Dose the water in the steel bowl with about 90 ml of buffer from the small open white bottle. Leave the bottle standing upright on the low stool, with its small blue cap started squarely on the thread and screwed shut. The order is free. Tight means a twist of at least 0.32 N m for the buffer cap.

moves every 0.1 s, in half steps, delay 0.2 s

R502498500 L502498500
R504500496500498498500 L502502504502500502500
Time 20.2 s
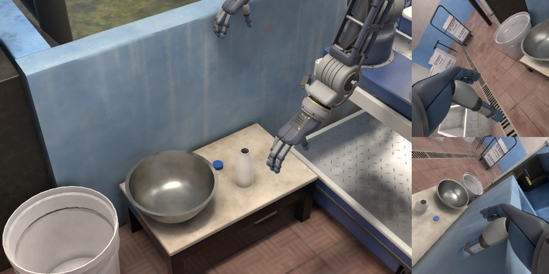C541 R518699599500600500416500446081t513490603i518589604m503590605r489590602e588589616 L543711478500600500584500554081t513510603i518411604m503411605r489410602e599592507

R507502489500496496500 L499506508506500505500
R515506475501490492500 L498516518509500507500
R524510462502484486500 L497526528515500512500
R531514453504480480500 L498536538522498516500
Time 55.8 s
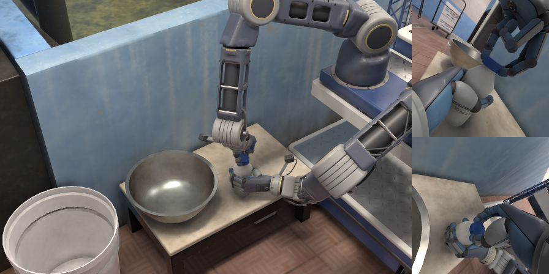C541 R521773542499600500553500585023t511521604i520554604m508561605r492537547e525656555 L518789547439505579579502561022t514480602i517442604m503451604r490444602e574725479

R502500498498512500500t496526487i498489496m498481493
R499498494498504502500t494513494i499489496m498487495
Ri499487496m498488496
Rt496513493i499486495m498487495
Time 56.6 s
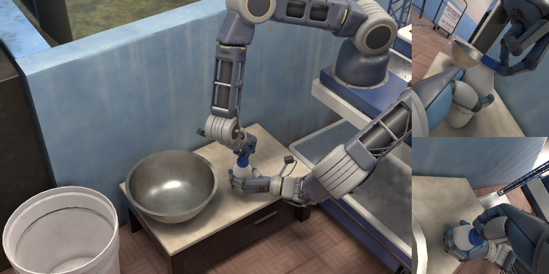C541 R522773543500600500564499577000t520545598i517549604m505548603r492537547e525656557 L518788546439504579579501561021t517480602i516442603m503451604r490445602e574724478

R499480492500470502500t493467506i501517501m501516501r500498508 Lt498467488
R499484494500464502500t492462506i501518501m500519502r500499506
R499490492500462500500t491463503m500511500
R498494500500462500500t497487500i500505500m500505500
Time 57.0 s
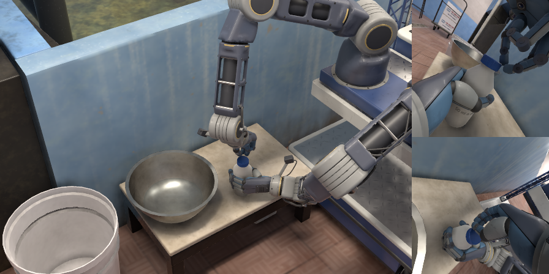C541 R521770543500600500553500585010t519536600i520559605m505559605r492534552e526653555 L518788546439505579579501561021t516480602i516442603m503451604r490445602e574724478

R498496500500462500500t500499500m500501500
R500498500500462500500
R500498498500462502500t501504500
R500498500500470502500
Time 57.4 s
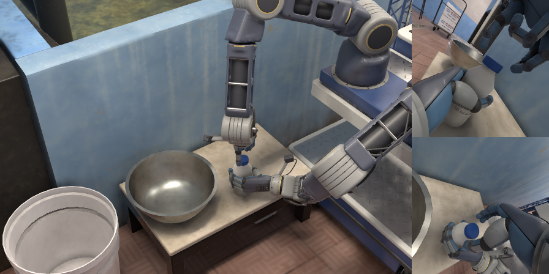C541 R521769542500600500527500596052t511505604i520569605m505570605r492534555e529651551 L518789547439505579579502561021t514480602i517442603m503451604r490444602e574725479

R500498500500486500500t500501500
R500498500
R500498500500500500500
hold
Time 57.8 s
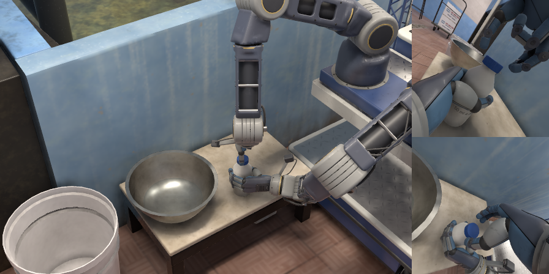C541 R521769541500600500506500600048t512509604i520569605m505570605r492534555e531649549 L518789547439505579579502561021t514480602i517442603m503451604r490444602e574725479

R504500500
R508504501
R508510499
R506514501
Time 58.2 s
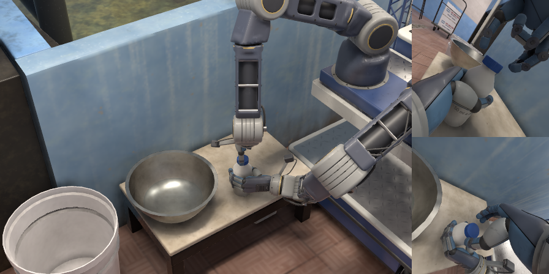C541 R521769541500600500506500600048t512509604i520569605m505570605r492534555e531649548 L518789547439505579579502561021t514480602i517442603m503451604r490444602e574725479

R502514500
R500512500
R500508500
hold
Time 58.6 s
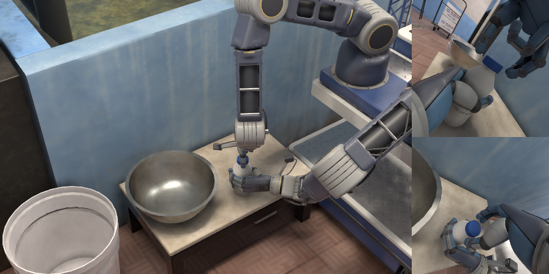C541 R522772541500600500506500600048t512509604i520569605m505570605r492534555e530652547 L518789547439505579579502561021t514480602i517442603m503451604r490444602e574725479

hold
hold
Rt500505500i500495500m500495500
hold
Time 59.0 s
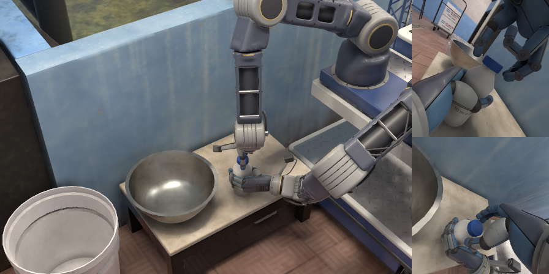C541 R522773541500600500507500600048t512509604i520569605m505570605r492534555e530652547 L518789547439505579579502561021t514480602i517442603m503451604r490444602e574725479

Rt500505500i500495500m500495500
Rt500504500i500495500m500495500
Rt500504500i500495500m500495500
Rt500504500i500495500m500495500
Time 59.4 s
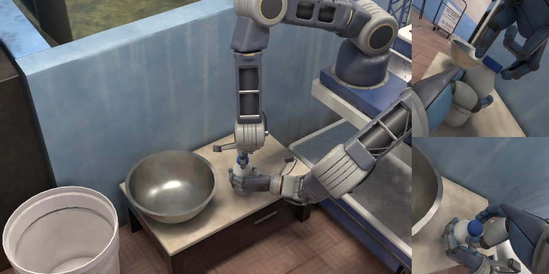C541 R522773541500600500506500600038t512513604i520564605m505564605r492534555e530652547 L518789547439505579579502561021t514480602i517442603m503451604r490444602e574725479

Rt500504500i500495500m500495500
Rt500504500i500499500m500495500
Rt500505499i500497499m500497499
Rt502519495i499490497m500492496r500500498
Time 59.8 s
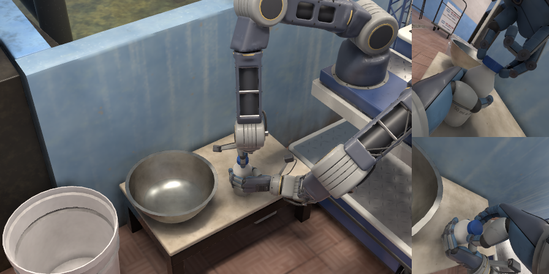C541 R522773541500600500506500600031t512516604i520560606m505559606r492534555e530652547 L518789547438505579579502561021t514480602i517442603m503451604r490444602e574725479

Rt503527491i498486496m499488494
Rm499488495r500500497
Ri498486497m500487496
Rr500500498
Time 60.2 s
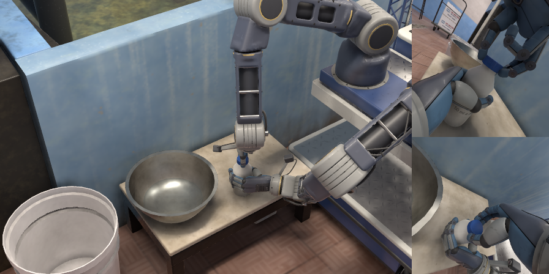C541 R522773541500600500506500600027t512519604i520559605m505558605r492534554e530652547 L518789547439505579579502561021t514480602i517442603m503451604r490444602e574725479

Rt503527491i498485496m500486495r500500498
Rt503525492m499487495r500500498
Rr500500498
R500498500500506500500i499486496r500500498
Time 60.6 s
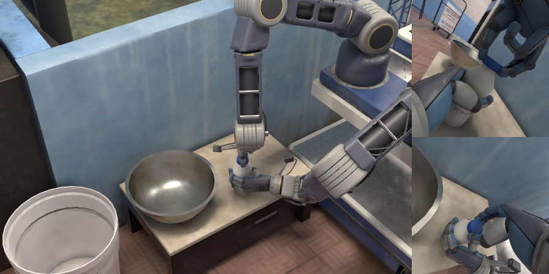C541 R522773541500600500506500600027t512519604i520559605m505558605r492534551e530652547 L518789547439505579579502561021t514480602i517442603m503451604r490444602e574725479

R500498500500518500500
R502498500500526500500t504529489i499484495m500486494r500501498 Lt500467488
R502498500500530500500t505532487i498483494m500484493
R500498500500532500500t507535485i497481494m499482492
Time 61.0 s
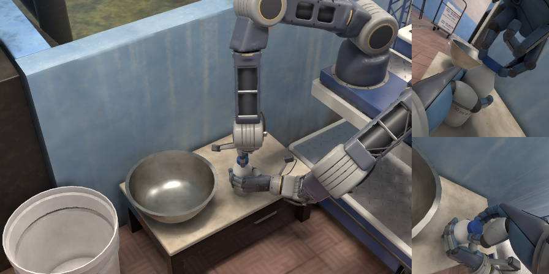C541 R522773541500600500512500599027t511519604i520559605m505558605r492534549e529653548 L518789547439505579579502561021t514480602i517442603m503451604r490444602e574725479

R500498500500530500500m499481492r500501499
R502498500498530500500t511535485
R502498500498532500500
R500498500500526500500
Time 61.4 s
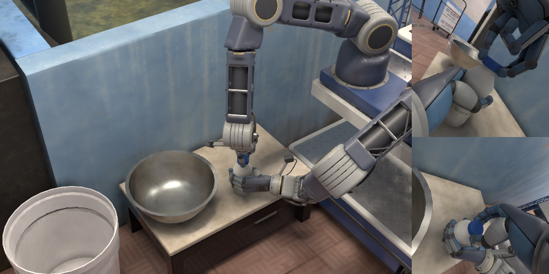C541 R522773541500600500536500593026t506520604i521557605m505559605r492535548e527655551 L518789547439505579579502561021t513480602i517442603m503451604r490444602e574725479

R502498500500514500500t516535485r500501499
hold
Rt519535484m498480491
hold
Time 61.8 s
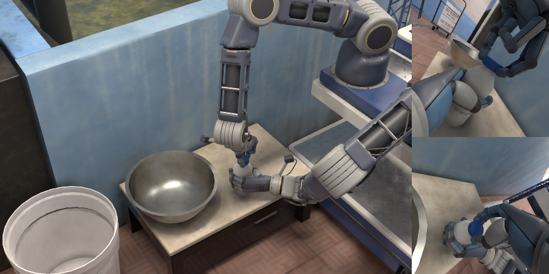C541 R522773541500600500549500587025t504520603i521556605m507559605r492536547e526656553 L518789547439505579579502561021t513480602i517442603m503451604r490444602e574724479

R500498498500506502500
R500498498500512502500t519536484
R500498500498518500500
R500498500498518500500t521536483i496482493
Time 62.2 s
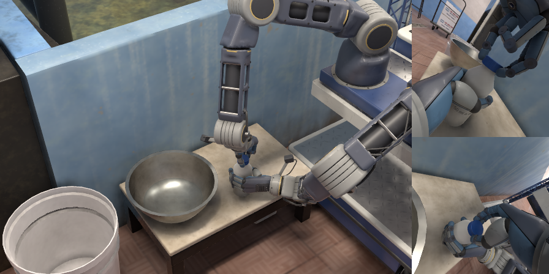C541 R522773541499600500550500586025t505520603i522556605m507559605r492537546e526656553 L518789547439505579580502561021t513480602i517442603m503451604r490444602e573724479

R502498500500514500500
hold
hold
Rt514531488i496485495m497482493
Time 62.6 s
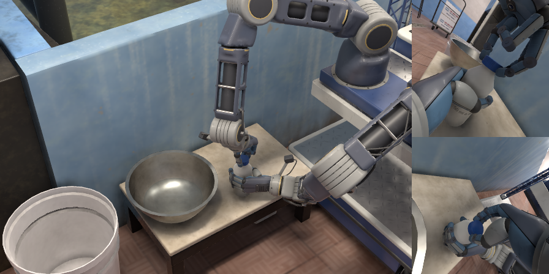C541 R522773541500600500558500582025t508519604i522556605m508559605r492537546e525656555 L518789547440505580580502560021t513480602i517442603m503451604r490444602e573724479

Rt507512498i498495499m498493498
Rt500499500i500501500m500501500
Rt500497500i500503500m501503500
Rt501496500i500505500m501505500
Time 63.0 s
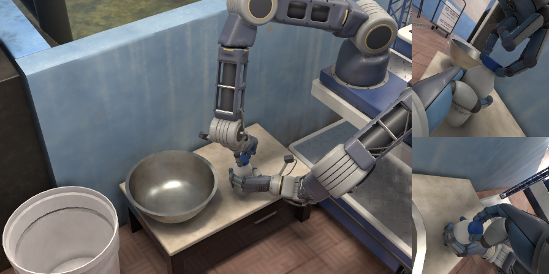C541 R522773541500600500558500581026t508519604i523556605m507559605r492537546e525656555 L518789547440505580580502560021t513480602i517442603m503451604r490444602e573724479

R500498500t503486500i500515500m500515500r500498504
Rt504484500i500521500m499515500r500497505 Lt502467487i500516496m501510496
Rt503488500i497514500m498510500r500498506
Rt502496500i497505500r500499505
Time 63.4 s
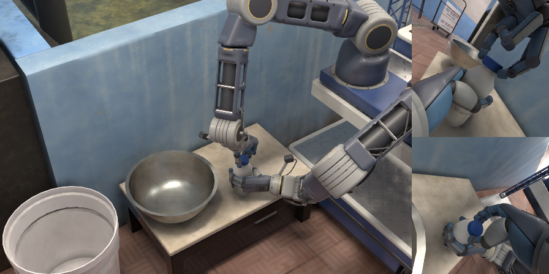C541 R522773541500600500559500581038t509513604i523563605m508566606r492536547e525656555 L518789547439505579579502561021t513480602i517442603m503451604r490444602e574725479

Rr500500504
hold
hold
Rr500500501
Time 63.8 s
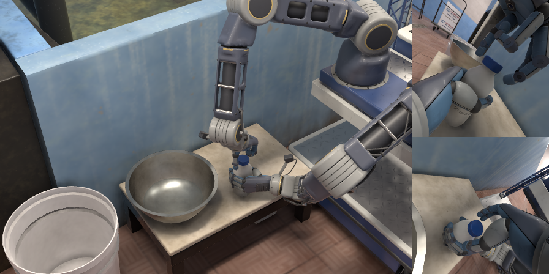C541 R522773541500600500559500580061t512502604i520576606m506576606r492534554e525656555 L518789547439505579579502561021t513480602i517443603m503451604r490444602e574725479

hold
hold
R500496500 Lt501481495i500509499m501506498r500503499
R500492500 Lt500498500i500501500m500501500r500501500
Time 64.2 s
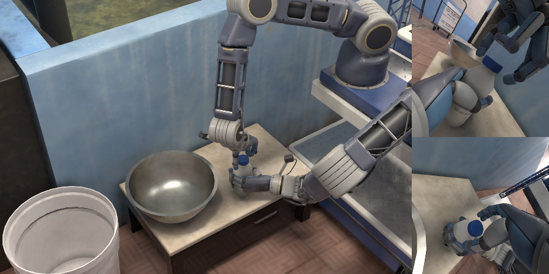C541 R522773541500600500559500580060t512503604i520576606m506576606r492534555e525656555 L518789547439505579579502561021t513480602i517443603m503451604r490444602e574725479

R502484500 Lt500502500i500498500m500498500r500498500
R502474500 Lt500502500i500497500m500496500r500495500
R502460500 Lt499507501i500491501m500486500r500491500
R500446500 Lt499522502i500475501m500471500r500475500
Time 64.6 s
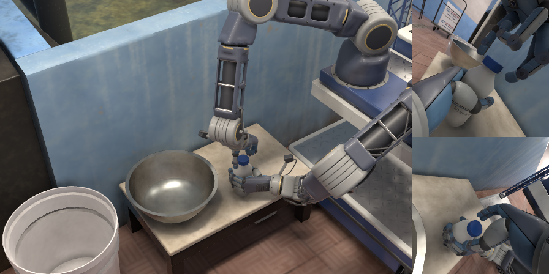C541 R522772541500600500559500580060t512503604i520576606m506576606r492534556e526655555 L518789547439505579579502561026t513484602i517441604m503449605r490444602e574725479

R500430502 Lt499530499i501468498m500467501r500471500
R502422502 Lt500521499i501479498
R502426500 Lt500508499i501493499m500487500r500489499
R502438500 Lm500495499
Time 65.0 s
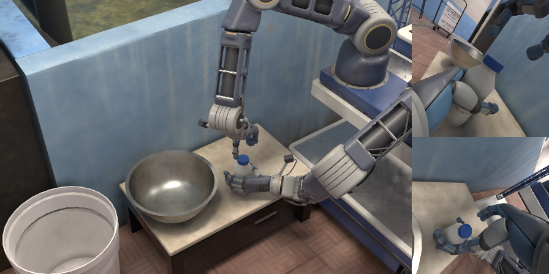C541 R522758541499600500559500581060t512503604i520576606m506576606r492534556e530643559 L518789547439505579579501561080t512508604i517412604m503419606r489417603e574725479

R500454500
R500472500
R502486500
L502498498
